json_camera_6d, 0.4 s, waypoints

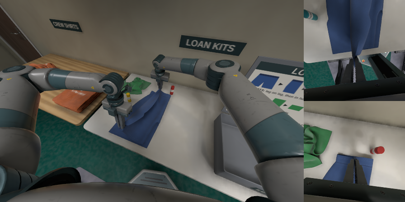R 70 -114 840, 9 47 88, 93 28 -24, 5. L -165 134 549, -6 77 63, 93 28 -25, 7. Base. Head 7 49. Camera 662, 0 -66 -75
{"right": {"position": [0.070, -0.114, 0.840], "rotation": [0.358, -0.840, 0.409, 0.930, 0.279, -0.241], "gripper": 0.005}, "left": {"position": [-0.165, 0.134, 0.549], "rotation": [0.365, -0.574, 0.733, 0.929, 0.276, -0.247], "gripper": 0.007}, "base": [0.000, 0.000, 0.000], "head": [0.121, 0.851]}

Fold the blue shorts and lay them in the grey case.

{"right": {"position": [0.046, -0.104, 0.868], "rotation": [0.356, -0.842, 0.405, 0.930, 0.280, -0.237], "gripper": 0.000}, "left": {"position": [-0.209, 0.155, 0.601], "rotation": [0.367, -0.600, 0.711, 0.929, 0.276, -0.246], "gripper": 0.005}, "base": [0.000, 0.000, 0.000], "head": [0.121, 0.850]}
